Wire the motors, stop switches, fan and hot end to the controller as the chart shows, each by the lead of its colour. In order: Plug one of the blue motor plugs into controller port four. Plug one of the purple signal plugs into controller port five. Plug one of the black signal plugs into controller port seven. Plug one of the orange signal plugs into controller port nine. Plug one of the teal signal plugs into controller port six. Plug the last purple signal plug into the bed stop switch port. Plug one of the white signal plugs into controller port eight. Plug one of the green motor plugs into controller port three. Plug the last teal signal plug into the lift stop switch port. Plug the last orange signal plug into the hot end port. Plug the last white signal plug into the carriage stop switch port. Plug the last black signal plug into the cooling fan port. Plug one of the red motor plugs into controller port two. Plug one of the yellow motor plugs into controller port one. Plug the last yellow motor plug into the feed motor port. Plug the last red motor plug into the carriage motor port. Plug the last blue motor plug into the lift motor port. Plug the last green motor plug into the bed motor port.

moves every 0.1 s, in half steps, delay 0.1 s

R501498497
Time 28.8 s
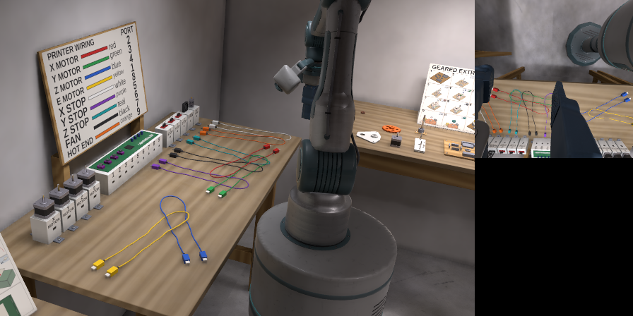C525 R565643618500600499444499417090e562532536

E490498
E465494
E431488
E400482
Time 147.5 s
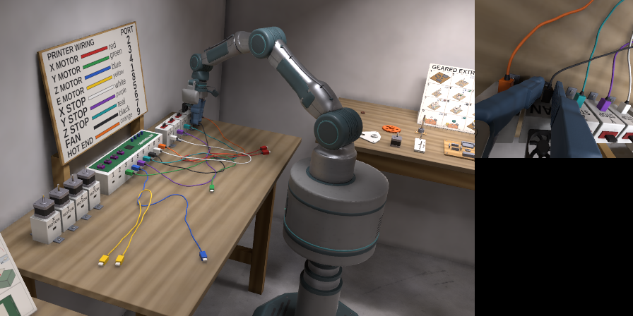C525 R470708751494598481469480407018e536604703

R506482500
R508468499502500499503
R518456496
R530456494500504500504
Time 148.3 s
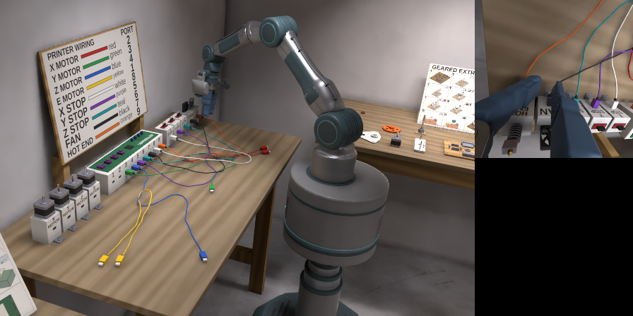C525 R483699753491598483456481412023e545593700

R569496518500536500500
R568496518500536500503
R569498516502536499500
R570498517502536499500
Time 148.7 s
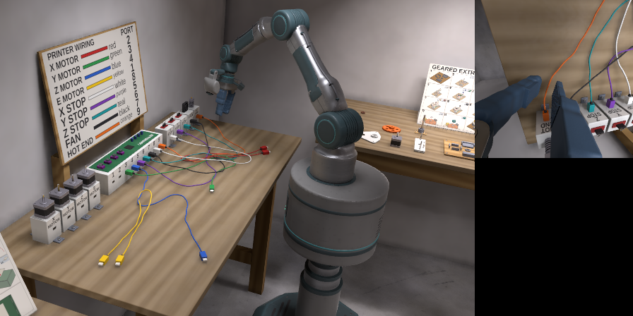C525 R497698757487598486434480428023e554586700

R571496518501536499500
R569496519499536499500
R568498517500536500500
R568498517501536498500
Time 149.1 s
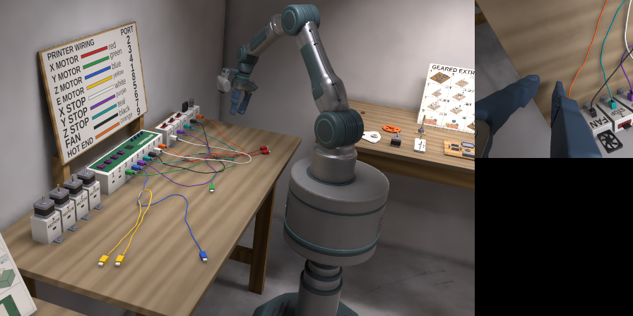C525 R512698762484598490416481449026e563582700

R571496517501536498500
R569496518501536498503
R571498517500536500500
R570498518500536500500
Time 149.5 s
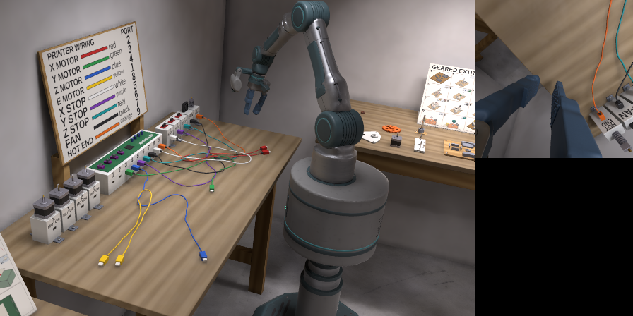C525 R527698766482598495405481473026e570578699

R570498517500536498500
R568496518502536498500
R569498517500536498500
R571496518500536498500
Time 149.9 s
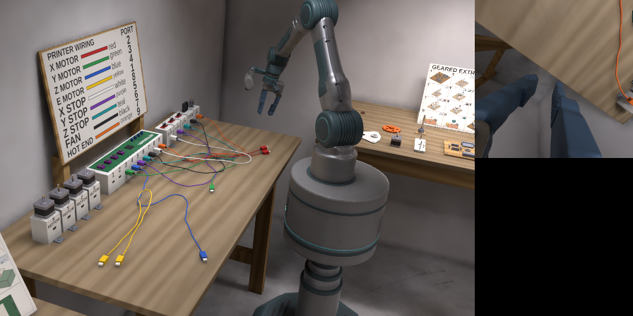C525 R542698770482598500402482500029e578576699

R571498517500536498500
R570496517502536500503
R570498518502536500503
R570498518500536498500
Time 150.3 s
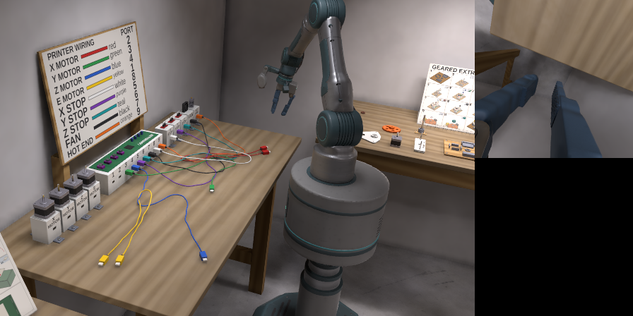C525 R557698775483598505406482527029e584574699

R571496517499536498500
R569496517502536499500
R569496518502536499500
R565498516499532498500
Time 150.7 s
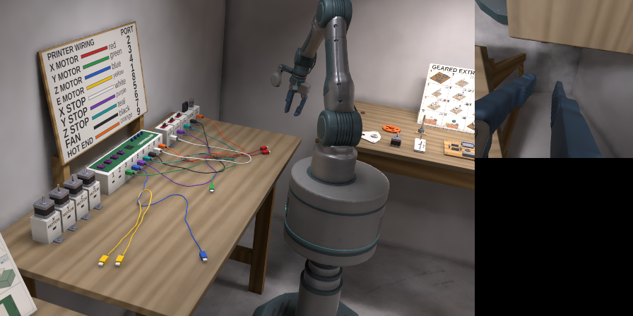C525 R573698779485598509417482552032e590574700

R540498509499520498500
hold
R500496497502500499500
hold
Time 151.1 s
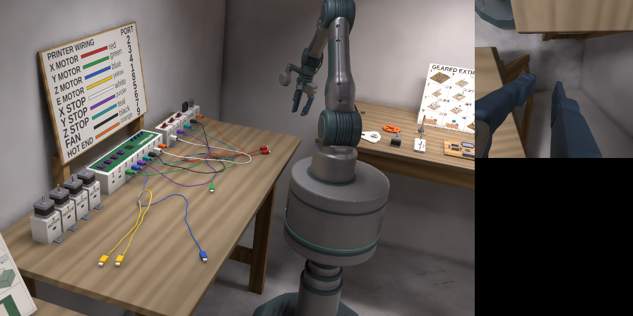C525 R579698781487599510424483562032e594574700

hold
R500498497 B500506500
B500517500
B499530501
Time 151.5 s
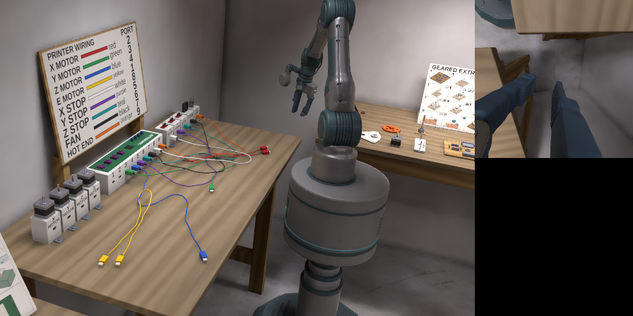C525 R579699780487599510423483562032e593574699

B499540501
B498549501
B498557501
B498562501
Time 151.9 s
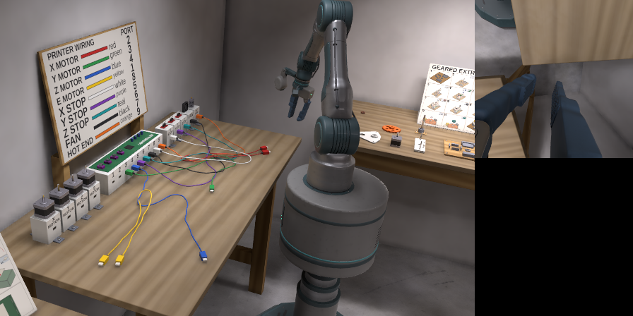C525 R572698762487599510423483562032e588574683

B499564501
B498564501
B498562502
B498558502
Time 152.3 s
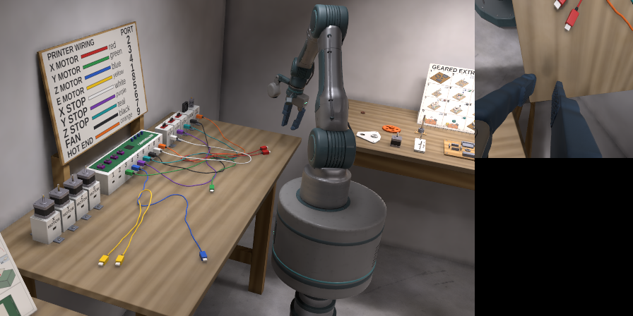C525 R563698735487599511423483561032e579574658

B499550501
B499541500
B499531500
B499519501
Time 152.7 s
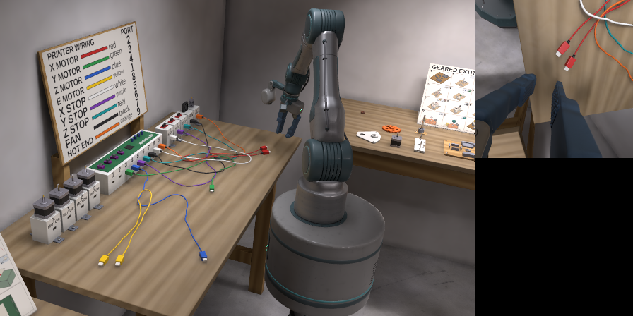C525 R556698716487599511423483561032e572574637

hold
hold
R499498498500502500500 B500500500
R483500485500516500500
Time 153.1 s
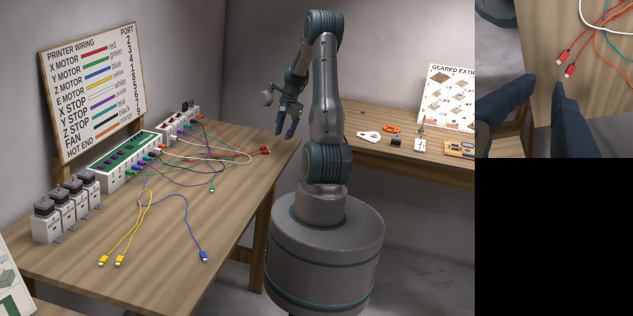C525 R556699713487599511423483561032e571574632

R463502473501530502500
R457504471501536502500
R458506474500536500500
R459506474500536500500
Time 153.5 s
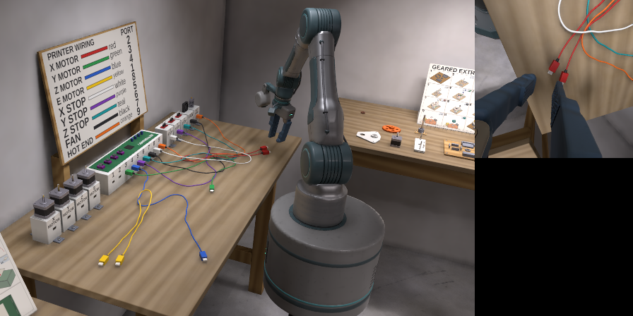C525 R548700708489599513438483577032e567573629

R461504475500534500500
R478502483499522502500
R493498492
hold
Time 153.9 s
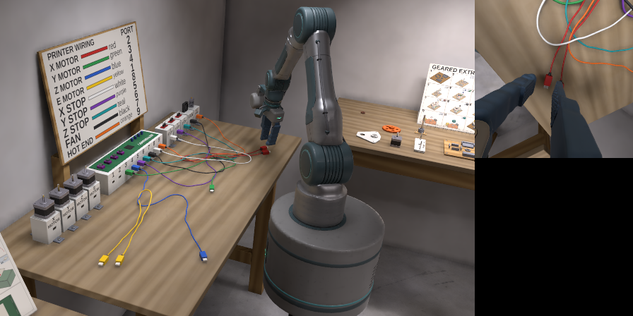C525 R541701704492599515455483588032e563572627

hold
R501498498
hold
R499508502502500501494
R497528505503498499500
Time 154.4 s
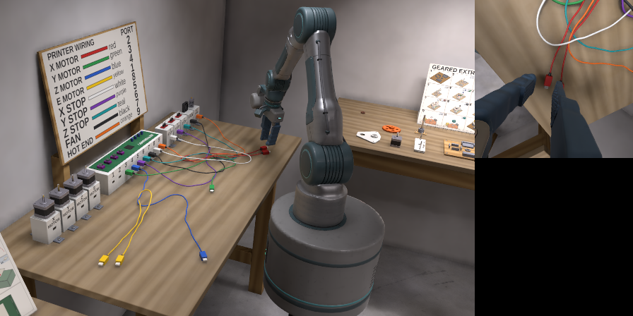C525 R541701704492599515454483587032e563572627

R496544507501498498491
R496546507
R498538504
R500530500
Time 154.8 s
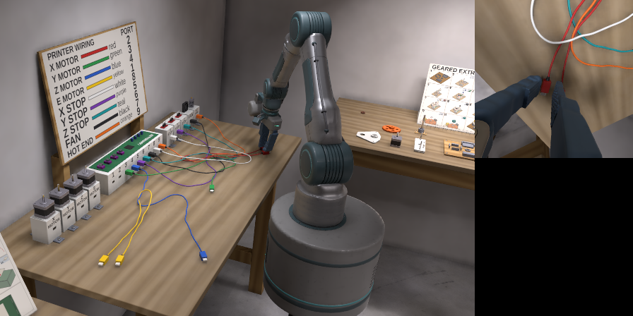C525 R540711706493599515454483587023e561576633

R501524498
R501520498
R503514495500500500489
R504504493
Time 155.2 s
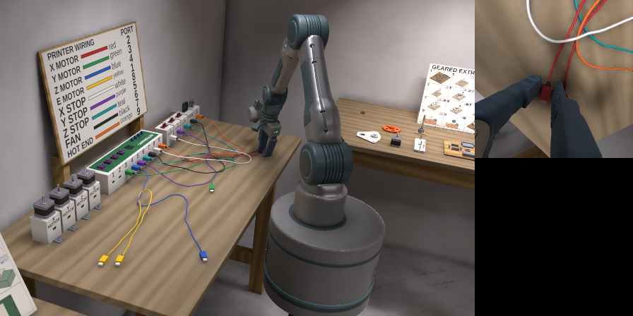C525 R540716706493599515454483587023e560579637

R505504491
R505504491500498500492
R504504493500498500492
R504504493498500499492
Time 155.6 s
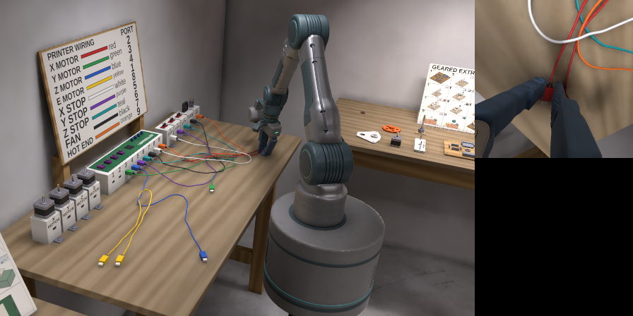C525 R540716706492598516453482587015e560579636

hold
hold
R500480491500494500500
R495454488500488500500
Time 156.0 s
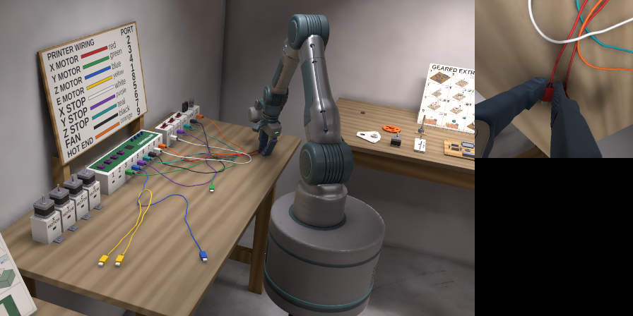C525 R541716706492598515453483587015e561579636

R486426485500482500500
R475418476500476500500
R461436465500468500500
R448462455500462500500
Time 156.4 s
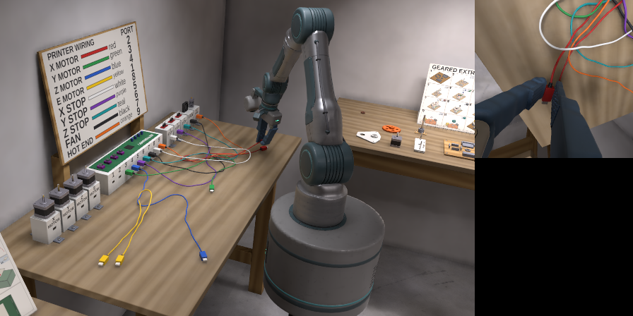C525 R536701702490598515440482578015e562572627

R440484450500462500500
R436492446500462503500
R437498444500460503500
R436498443500460503500
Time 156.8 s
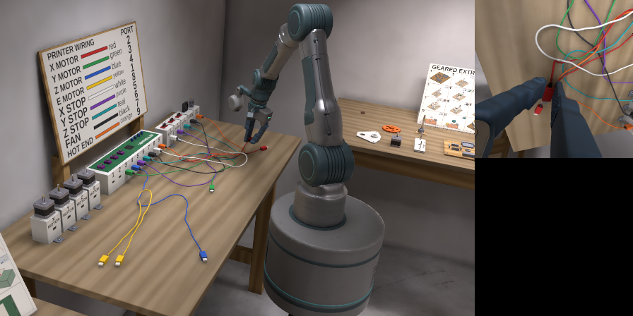C525 R523698691486598511420482557015e558569620

R435498444499462503500
R435498444499462503500
R437498445501462502500
R437496445501462502500
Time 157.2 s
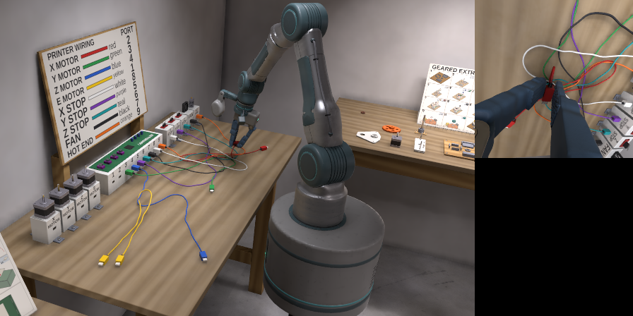C525 R509699679482598507407481531015e554568616

R438496443499462502500
R437498444498462502500
R438498444498460502500
R436498444498460502500
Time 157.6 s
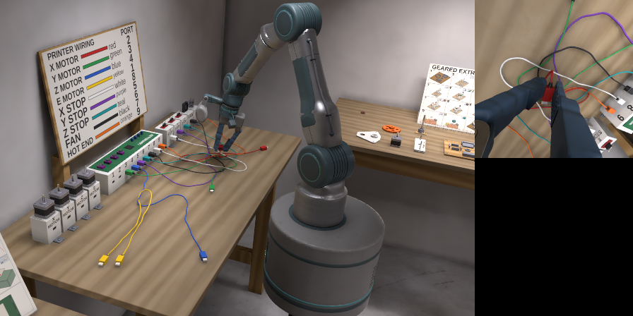C525 R495699668480598501402480503015e548568612

R437496445500462502500
R439496444500462502500
R438498442498462502500
R437498444498462501500
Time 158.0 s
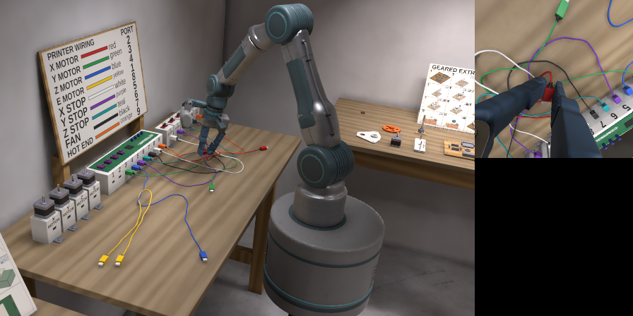C525 R481699656480598495406480474015e542568610

R438498445499460502500
R439498443499460504500
R439496443498462504500
R438496444499462502500
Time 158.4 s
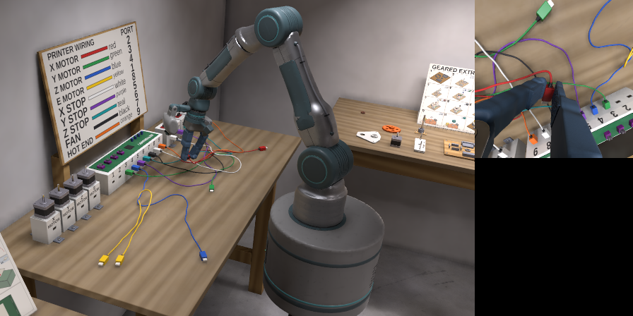C525 R467699644482598489418479447015e535571607

R438498445497462501500
R437498444499462502500
R439498445499462501500
R440496444499462501500
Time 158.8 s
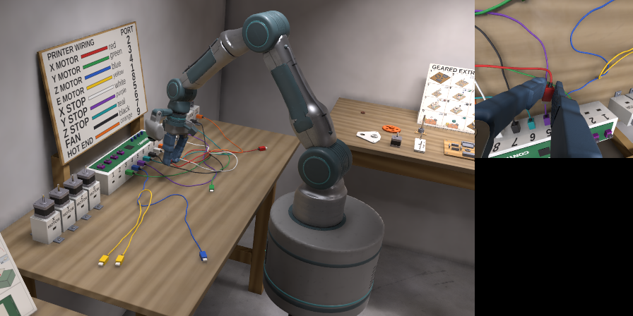C525 R454699632486598483437478426015e527574605

R438498444497462502500
R437502446497462502500
R439516454498468501500
R442530463498476501500
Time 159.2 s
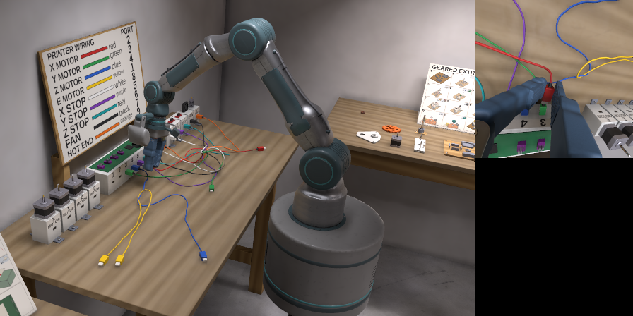C525 R440700621491597478460477411015e517579602

R455538480499488503500
R469538492
R487522498501500502500
hold
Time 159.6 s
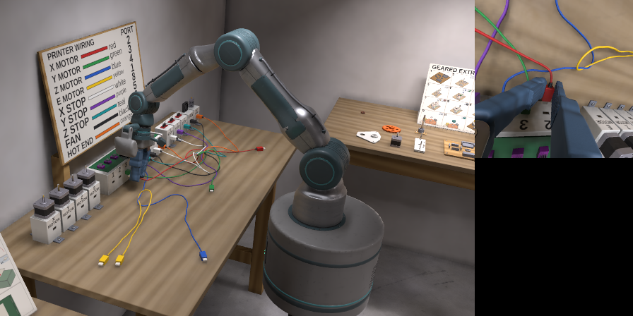C525 R431708617492597477468476408015e508587602

R502496499
hold
hold
hold
R495500491
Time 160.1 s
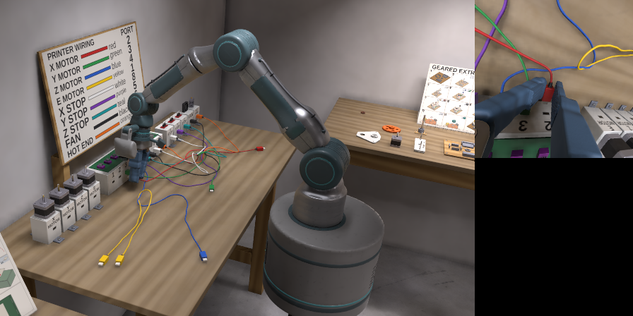C525 R431708617492597478468476408015e507588602

R487502486499500498500
R478502493
R472498505
R475498509501500502500
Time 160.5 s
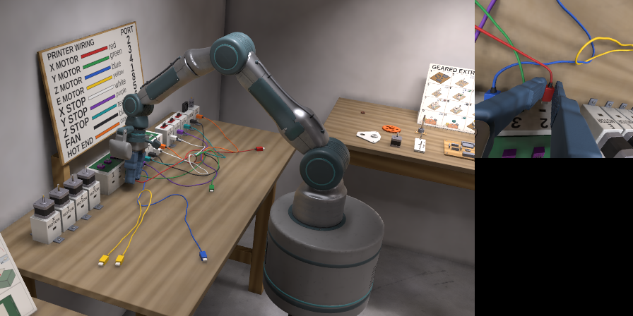C525 R427709616493597477468476408015e505590602

R483498506504500501500
R492498503508500499500
R494496502
R494496500494500502500
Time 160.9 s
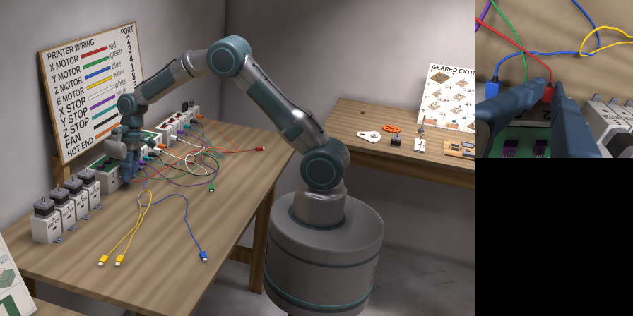C525 R424709617494598481468480408015e502593602

R492496501483500506500
R489496504491500505500
R486498507504500501500
R479500507
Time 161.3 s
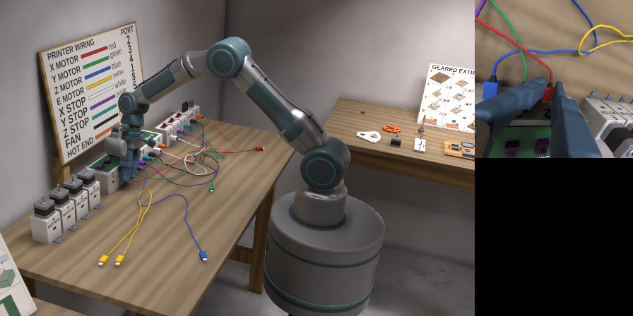C525 R423709617493597475468474409015e502594604

R475500509503500503500
hold
hold
hold
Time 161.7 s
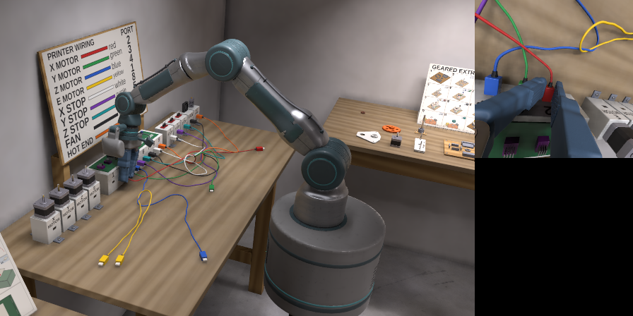C525 R422709617494597476467476409015e500596604

R491500503
R500502500501500504510
R502502499501500504504
hold
hold
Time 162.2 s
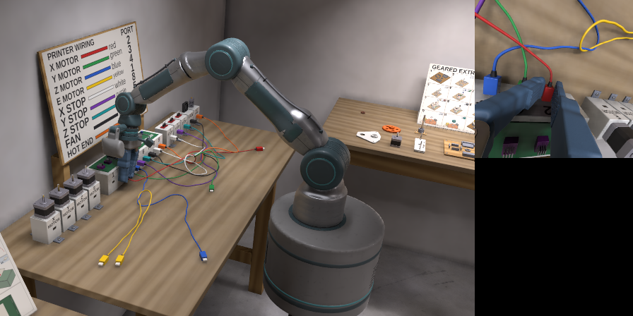C525 R421709617493597477468476409020e501595603

R506498504
R505484502
R510470503500500500504
R520456502
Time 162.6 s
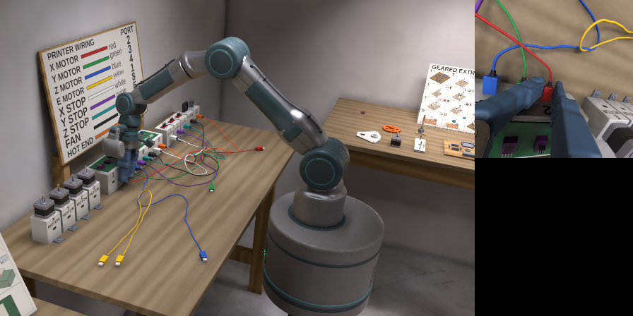C525 R421708617493597477468476408018e502594603

R530452496500496500504
R545464495500484500500
R556478496502472499500
R558490498502464499500
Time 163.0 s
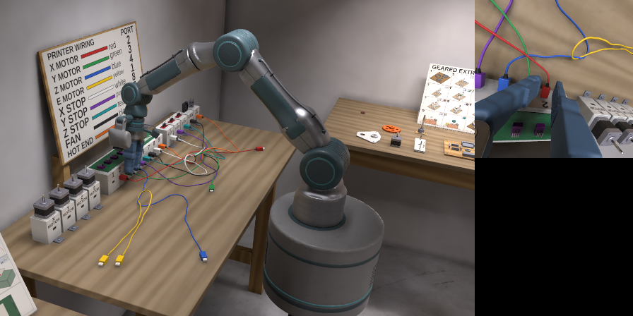C525 R428700617494597477473476407024e508587601

R555496498502462498500
R555498500502462498500
R552498500502464500503
R554498500502464500500
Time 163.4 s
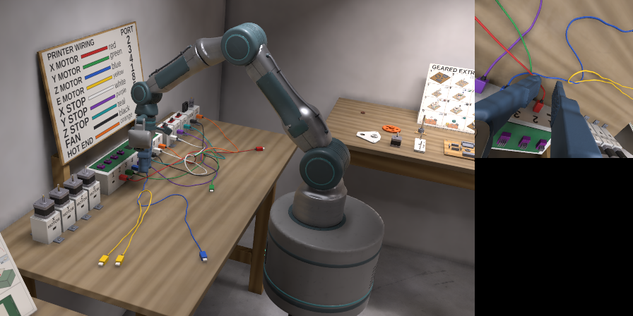C525 R440699617500597478499478403024e513582601

R554498501502464498500
R552498501500464498500
R553498501500464498500
R554498500502462499500
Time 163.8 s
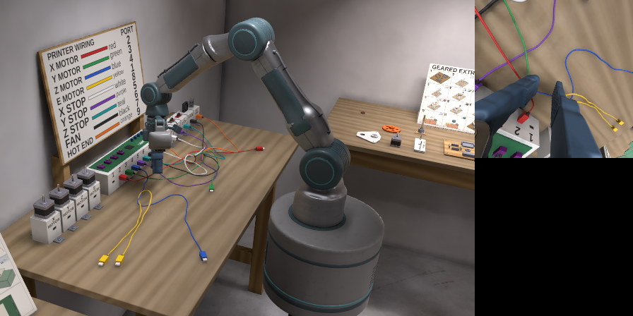C525 R451699617506598479526478406027e517578600

R553496500502462501500
R552498501502464501500
R551498502503464499503
R551498501503464499500
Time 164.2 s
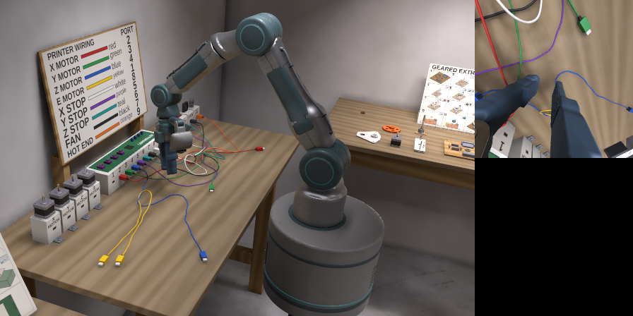C525 R462699618510598482551480417027e523574598

R552498500501464498500
R554498501501464498500
R552498500501464501500
R552498501501464501500
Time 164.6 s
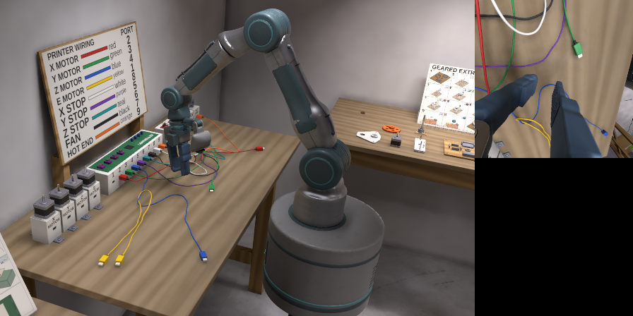C525 R473699618515598487572480434030e528571596

R552498502502462499500
R552498501502464499500
R551498500501464502500
R552500501501464502500
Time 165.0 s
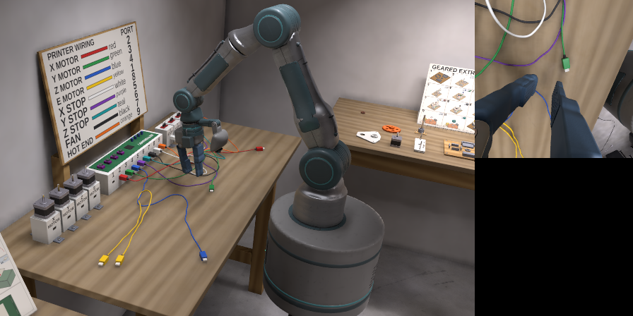C525 R484699619517598492588482456030e534567594

R552504500500464500503
R551510500502464499500
R548512502502466500500
R531506501500478500500
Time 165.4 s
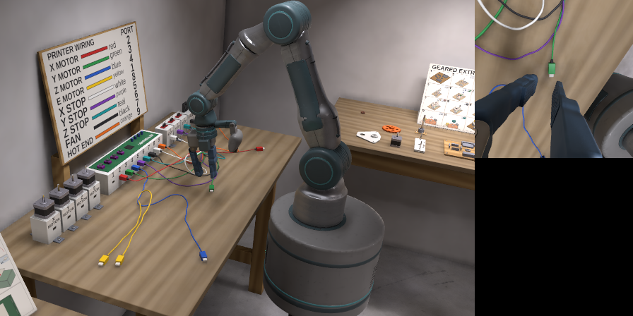C525 R495700619517599497597483482030e540564592

hold
hold
hold
hold
